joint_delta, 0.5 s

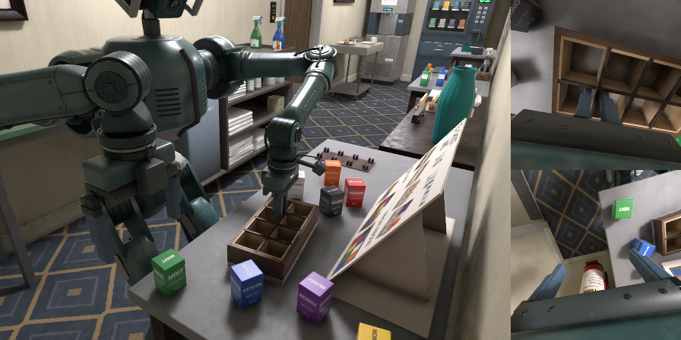R joints 124 76 -109 113 -78 99 -144, 382 -367 220, 1 0 -100, 0 100 0, 110. L joints 97 15 -112 102 -87 69 92, 399 14 49, 1 0 -100, 13 -99 0, 15. Torso joints 355. Base. Camera 732 -622 516, -48 76 -44, 84 55 2

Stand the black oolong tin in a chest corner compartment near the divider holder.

R500499500500500500501500 L546546529517548540542500 B500500500
